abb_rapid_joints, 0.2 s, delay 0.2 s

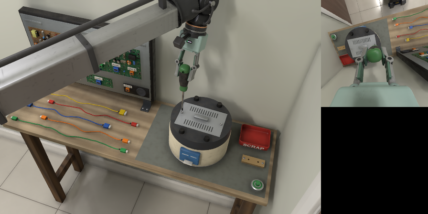R joints 35 95 219 228 -9 -113 152, 715 -502 323, -34 6 -94, 16 99 0, 32. Torso joints 707. Base. Camera -15 -709 986, 63 25 -73, 37 -93 0
MoveAbsJ [34.7,95.1,218.5,228.2,-9.2,-113.1,152.2], vmax, fine, tool0;
g_MoveTo 32.3;
Set_torso [706.7];
Set_base [0.0,0.0,0.0];

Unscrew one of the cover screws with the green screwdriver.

MoveAbsJ [34.2,94.4,216.2,225.8,-11.4,-111.5,145.4], vmax, fine, tool0;
g_MoveTo 0.0;
Set_base [-0.2,-0.1,0.0];
